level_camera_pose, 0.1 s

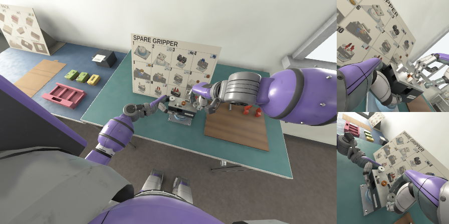R 120 413 268, 1 100 0, -46 1 89, 26, tips 15 26 124, 24 67 125, 7 68 125, -10 41 64. L 48 482 293, 94 19 -28, -29 0 -96, 50, tips 15 -14 124, 21 -79 125, 4 -79 125, -12 -79 121. Base. Head 15 61. Camera 1402, 0 87 48, 100 0 0
R530603317501600500454501589026t500500500i500500500m500500500r500500500 L512621323594519472471500404050t500500500i500500500m500500500r500500500 B500500500 E500500

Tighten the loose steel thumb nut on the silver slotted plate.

R530603317500600500425500566027t500499500i500499500r500500501 L512621323594520471471500404035t500463490i500521496m500511498r500506499
